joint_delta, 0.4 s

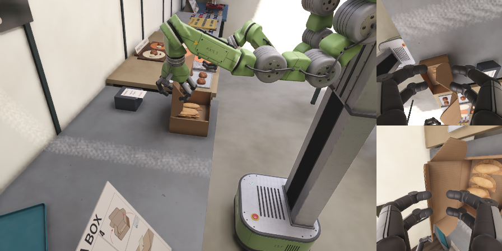R joints -22 -19 39 111 12 -93 -136, 558 -72 281, 81 5 -58, -58 -1 -82, 25, tips 18 -21 131, 18 20 131, -18 20 130, -18 -20 130. L joints 11 26 54 32 80 -152 -136, 615 233 256, 1 -26 -96, 96 -25 8, 41, tips 19 28 131, 18 -29 131, -18 -29 131, -18 29 131. Torso joints 754. Base. Camera 490 1027 697, 7 -81 -58, -99 -14 7

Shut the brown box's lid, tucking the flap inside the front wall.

R587544638375763197584504t500498500i500502500m500502500r500498500 L500500500500500500500501t500500500i500500500m500500500r500500500 B500500500
